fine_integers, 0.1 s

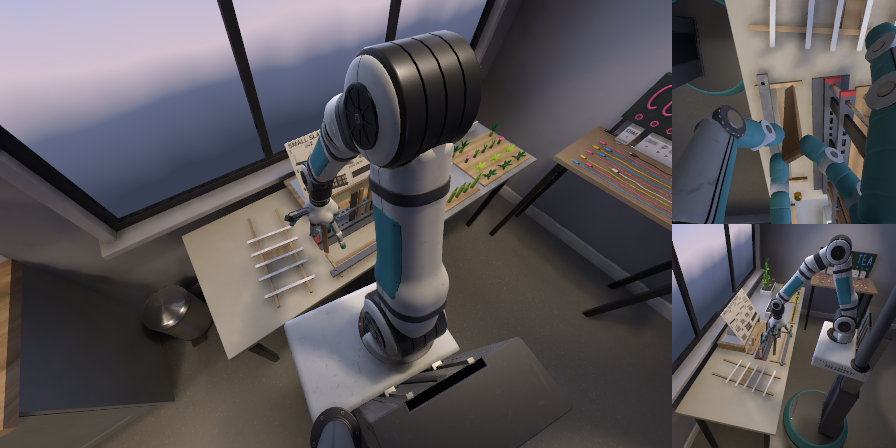R 437 18 311, 0 1 -100, 64 -77 0, 21, tips 0 -14 141, 97 -31 141, 16 13 144, -16 14 144, -93 -30 144. Base. Camera 6 158 1015, 50 -22 -83, -41 -91 0
43735,1801,31120,-29499,-10647,-36,2087,0,-1364,14054,9660,-3133,14144,1605,1334,14405,-1560,1374,14361,-9257,-3014,14376,0,0,0

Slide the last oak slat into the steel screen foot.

45276,-881,32340,-28637,-12877,57,629,0,-1353,14051,9077,-2931,14436,942,1201,14159,-856,1231,14122,-9008,-2915,14476,16,7,1
